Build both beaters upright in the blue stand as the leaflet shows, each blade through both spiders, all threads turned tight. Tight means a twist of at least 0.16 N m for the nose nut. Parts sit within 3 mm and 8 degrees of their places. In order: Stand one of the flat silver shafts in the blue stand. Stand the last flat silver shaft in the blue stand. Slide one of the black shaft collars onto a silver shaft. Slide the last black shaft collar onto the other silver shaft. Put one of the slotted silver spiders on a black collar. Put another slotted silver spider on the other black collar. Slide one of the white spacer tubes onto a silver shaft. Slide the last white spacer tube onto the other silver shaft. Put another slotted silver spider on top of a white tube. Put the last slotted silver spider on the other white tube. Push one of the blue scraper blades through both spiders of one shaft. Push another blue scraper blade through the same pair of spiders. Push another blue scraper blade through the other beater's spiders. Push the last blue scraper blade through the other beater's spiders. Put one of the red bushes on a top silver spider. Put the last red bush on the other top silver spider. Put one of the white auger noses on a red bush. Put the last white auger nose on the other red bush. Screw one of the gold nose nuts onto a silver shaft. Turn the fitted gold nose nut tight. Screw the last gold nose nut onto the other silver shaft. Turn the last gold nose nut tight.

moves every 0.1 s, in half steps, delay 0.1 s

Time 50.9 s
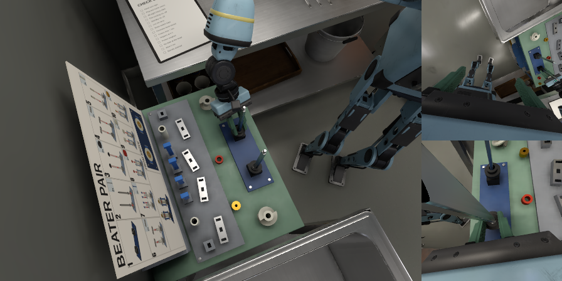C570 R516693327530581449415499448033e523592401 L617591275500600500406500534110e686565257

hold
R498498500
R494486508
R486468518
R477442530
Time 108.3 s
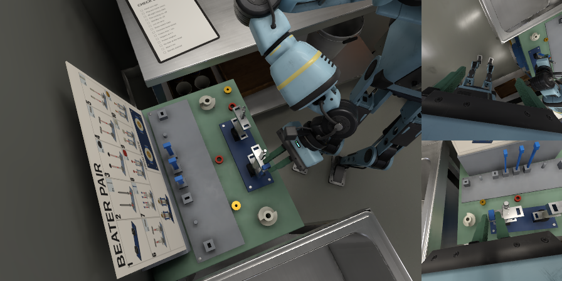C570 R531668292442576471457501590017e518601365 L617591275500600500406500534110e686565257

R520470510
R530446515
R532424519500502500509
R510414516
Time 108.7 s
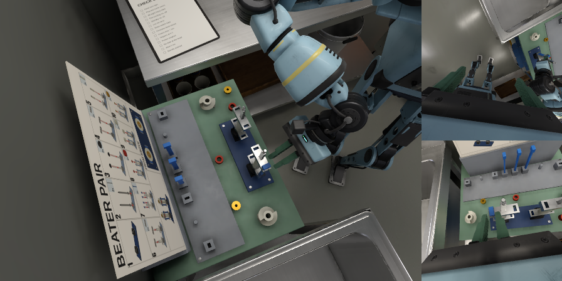C570 R535661294442576471457501590017e518599366 L617591275500600500406500534110e686565257

R480416510
R444430501500502500500
R416446495500504500500
R398472494502504500500
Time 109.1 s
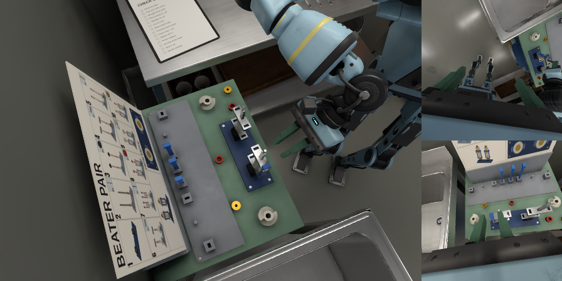C570 R532644297442576472458501591026e518594373 L617591275500600500406500534110e686565257

R392496494502504500500
R392516494500504500500
R394532494500504500500
R400544492
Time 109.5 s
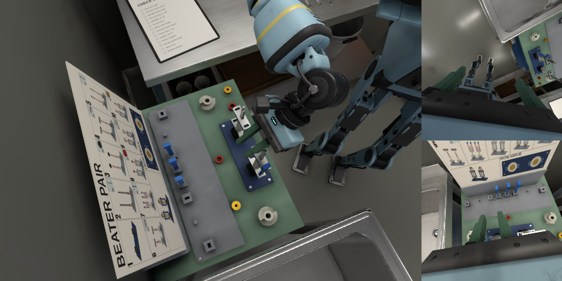C570 R509642296441577474461501592026e518593383 L617591275500600500406500534110e686565257

R404556490500502502500e500504492
R416570485498502502500e498504478
R426580479498502500500
R438588479500502500500
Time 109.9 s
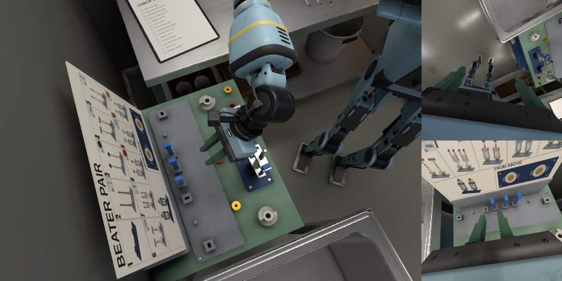C570 R488653293440576475463501593026e518594382 L617591276500600499406500534110e687565257

R448584479
R466568485
R482546490
R492524494
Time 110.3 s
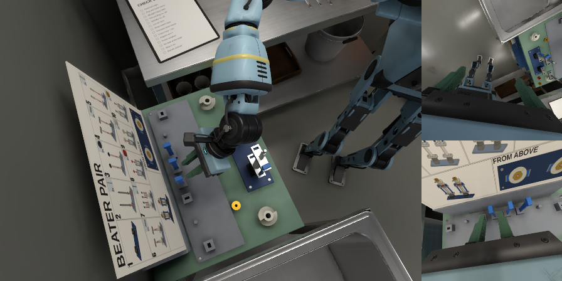C570 R476670289440577476464501593026e518598373 L617591275500600500406501534110e686565257

hold
hold
hold
R490516496
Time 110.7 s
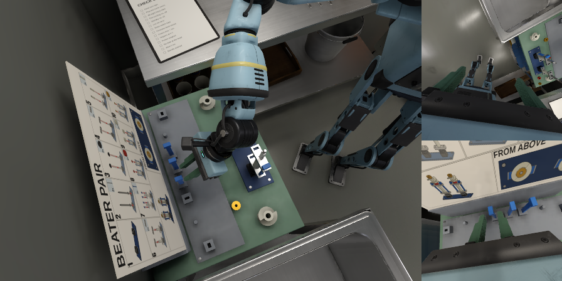C570 R475673289440576476464501593026e518599371 L617591275500600500406500534110e686565257

R480528492502502498500
R480530490
R484520492
R492510498
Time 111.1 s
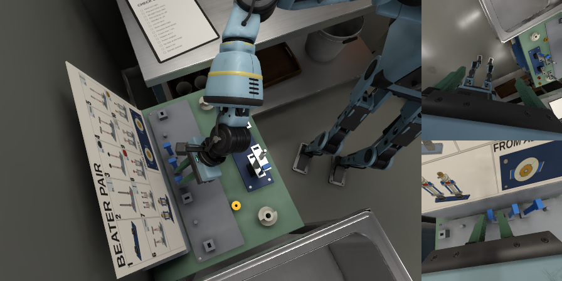C570 R472678287441577477465500593026e518601367 L617591275500600500406501534110e686565257

hold
hold
R500500500500500500474
hold
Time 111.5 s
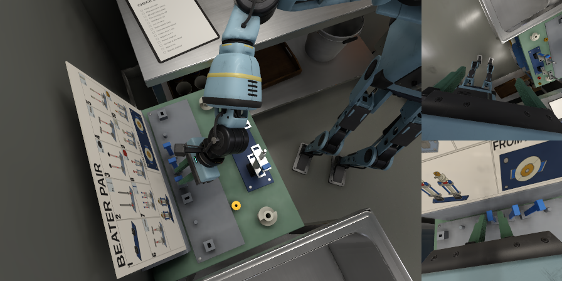C570 R471678287441577477464500593026e518601367 L617591275500600500406500534110e686565257

hold
hold
R500498500
R500484500
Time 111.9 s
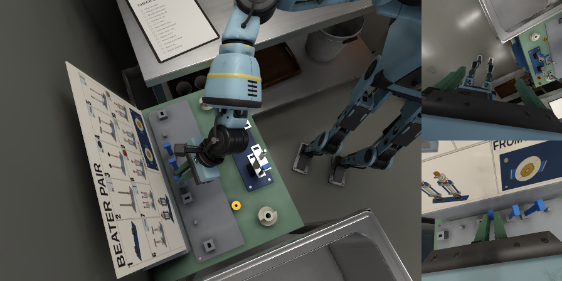C570 R471679287441577477465500593011e518601367 L617591275500600500406500534110e686565257

R500464500
R506436502
R516416504
R536410511
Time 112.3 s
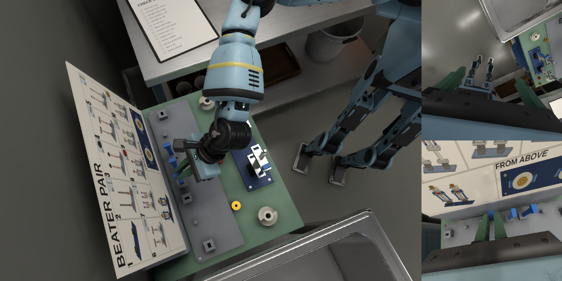C570 R472668287441577477464501593011e518599370 L617591275500600500406501534110e686565257

R556414519500498500500
R570424525
R580432527500498500500
R588442528500498500500
